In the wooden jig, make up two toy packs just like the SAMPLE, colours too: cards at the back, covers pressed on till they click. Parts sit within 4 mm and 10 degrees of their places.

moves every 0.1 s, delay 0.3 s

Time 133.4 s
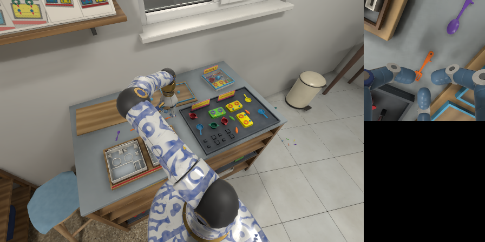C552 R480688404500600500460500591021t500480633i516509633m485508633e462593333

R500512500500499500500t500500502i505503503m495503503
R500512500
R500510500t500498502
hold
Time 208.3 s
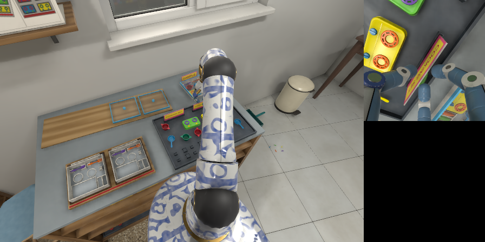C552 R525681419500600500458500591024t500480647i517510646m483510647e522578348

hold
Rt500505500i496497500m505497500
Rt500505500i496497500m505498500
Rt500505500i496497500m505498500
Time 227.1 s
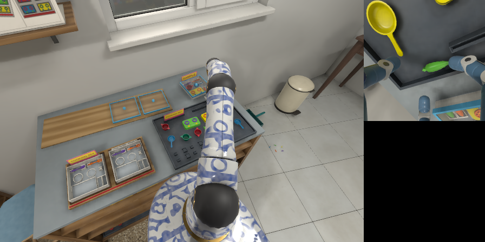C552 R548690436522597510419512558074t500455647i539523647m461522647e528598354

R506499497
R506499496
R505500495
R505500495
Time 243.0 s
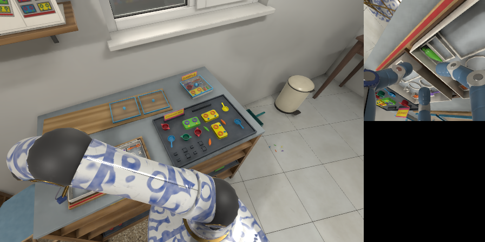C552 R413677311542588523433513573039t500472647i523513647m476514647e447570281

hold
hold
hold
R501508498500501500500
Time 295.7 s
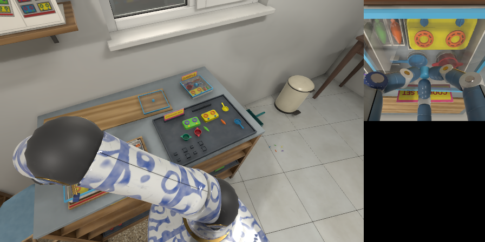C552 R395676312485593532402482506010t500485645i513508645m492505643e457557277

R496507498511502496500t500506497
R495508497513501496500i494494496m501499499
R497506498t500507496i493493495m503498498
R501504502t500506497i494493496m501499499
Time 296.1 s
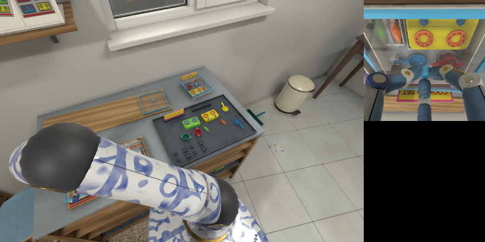C552 R394677312486592536402483506010t500486646i513508646m492505644e455558274

R502502505501500500500i494492496
R502502505500500500500t501508496i492491495m502499499
R502502503497500501500t501508496
R501502502495500502500t501508496
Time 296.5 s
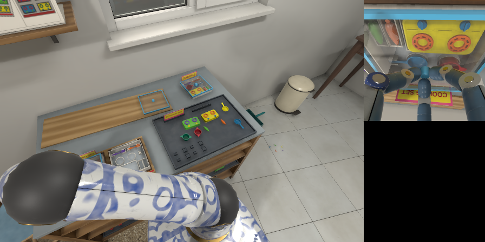C552 R393679313489589545401485505009t500486645i513508645m493504643e451563266

R500502501495500502500t501508496
R500502500
Rt501508496m501499500
Rt501508496
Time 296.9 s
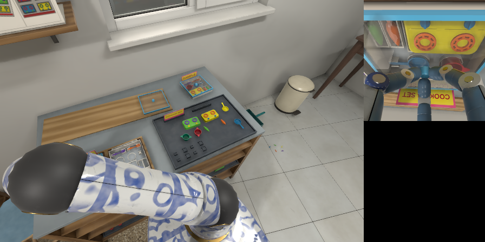C552 R394680314487590541402484506008t500486645i513508646m494504642e452562269

Rt501508496
Rt501508496
R500502500
R500504500
R500506500t501505498i496494497m496502502
R500509500499500500500
R500510500i497494498m496502503
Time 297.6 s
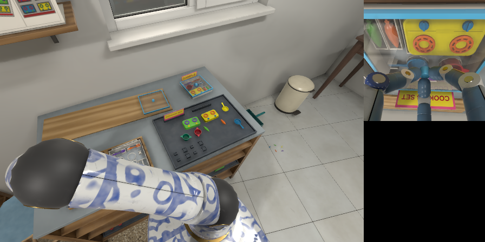C552 R394681314487591540402483506008t500486645i513508646m494503642e452562270

R500511500t500503499i496497498m499501502
hold
Ri496496498
R499508501t500501500i498498499m500500501
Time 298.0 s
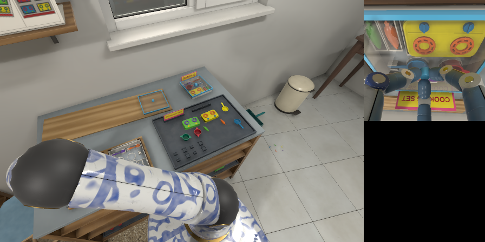C552 R393682314486591539402483506008t500487645i512508645m493504642e451563271

R499504501t500499500i500499500m500499500
R499501500i501500500m499500500
R499499500t500498500i502500500m498501500
R500498500t500498500i502501500m497502501
Rt500498500i503501500m497502501
Rt500497500i502502500m497502501
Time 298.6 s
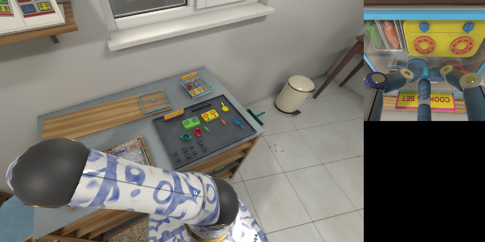C552 R394681314487591539402483506010t500486645i513509645m493504641e452562271

Rt500496501i503501501m495503502
Rt500496501i503501501m494504503
R501493501t500499501i501499501m495503503
R502480501500501500500t500504499i495496498m502499500
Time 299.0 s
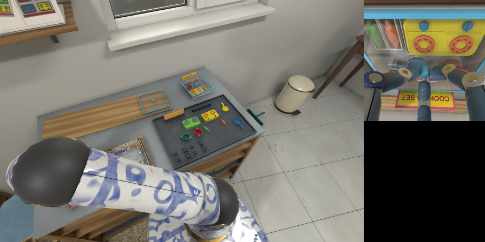C552 R394681314487591539402483506016t500483645i516510645m490506642e452562271

R514477507499507503500t500510496i489493494m510494495
R532486516498516508500t500512494i485491492m514492492
R546496523497524513500t500496502i504502503m495503503
R553500527496529515500
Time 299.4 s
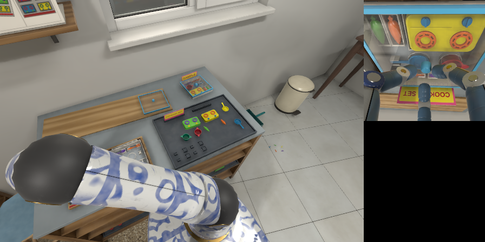C552 R394677314487591539402483507021t500481646i517510646m485509645e454559271

R553500528495532516500
R550500528495533517500
R547500529495534517500
R544500529494534517500i501501500
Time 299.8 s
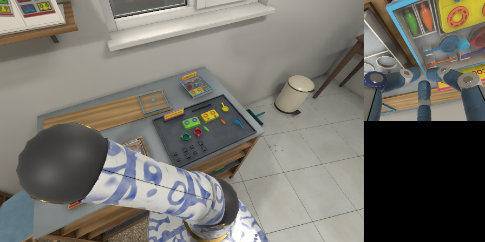C552 R412674323484590540413468538015t500483645i513507645m487507645e462552270

R541500530493533518500
R539500530493532518500
R539500531493532518500
R538500532493532518500
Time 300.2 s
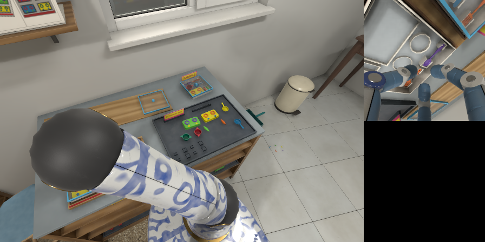C552 R432673335480589541454455576022t500480647i516509647m483510646e467548274

R538500533492532518500
R537499533492532518500
R539499532491532519500e535498537
R541499530491532519500e538499534
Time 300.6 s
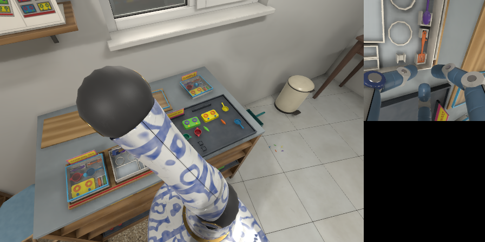C552 R449674348476587542508458591023t500480647i517510647m483510646e476545291

R544499527491532519500
R546499524491531519500
R548500520490531519500
R550500516489531520500
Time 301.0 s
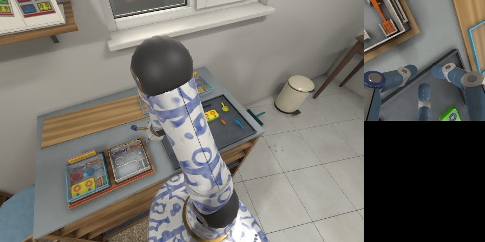C552 R465674361472586543559479578023t500480647i517510647m483510647e491544307

R552500512489531520500e552503510
R553500509489531520500
R553500508489531520500
R555500509488531520500
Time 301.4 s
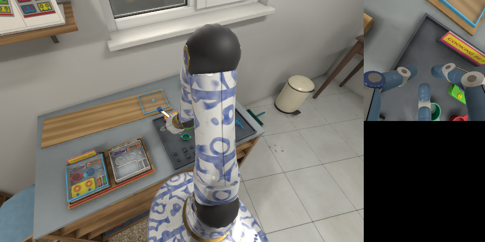C552 R485674370469584544590511543023t500480647i517510647m483510647e512544316

R547500509490526517500
R534500507493518511500e531507494
R523500505495512508500e523506494
R519501504495510507500e535510490
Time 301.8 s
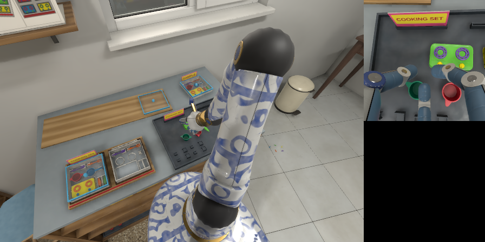C552 R504674373465582546592538502023t500480647i517510647m483510647e536546316

R520502504495510506500e562522479
R520502504496510506500e583539467
R528501508496513509500
R537507510494518513500e572561462
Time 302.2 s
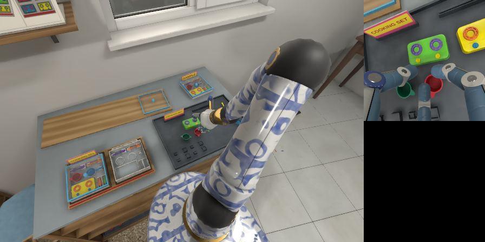C552 R518674376463581546580553472023t500480647i517510647m483510647e550550312

R534516509493518513500e537541482
R517526504494514511500e510518506
R506523501496510507500e498505513
R502511499e496499508
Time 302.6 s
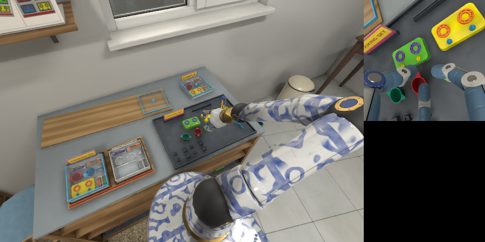C552 R529676380462580547565559453023t500480647i517510647m483510647e583571297

hold
hold
hold
R493502500500499499500
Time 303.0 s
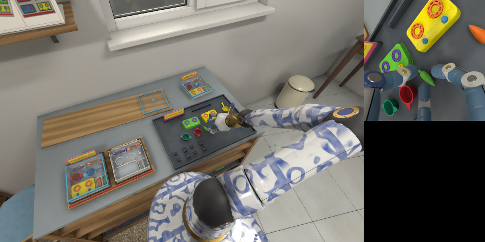C552 R534684380460578547550562440023t500480647i517510647m483510647e586577299

R487504499
R486508499500499500500
R490511499500499500500
R494514499
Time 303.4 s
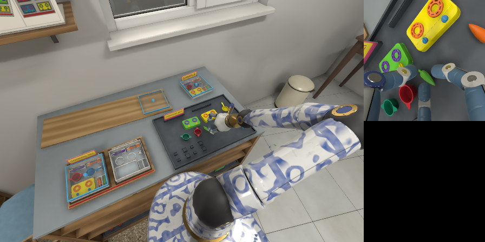C552 R533684380460579547551562440023t500480647i517510647m483510647e585575301

R497514500t500503500i498499500m502499500e499507511
R500509500t500505500i496498500m504497500e503508504
R501504499t500505500i496498500e501503502
Rt500505500i496497500m504497500e500500501
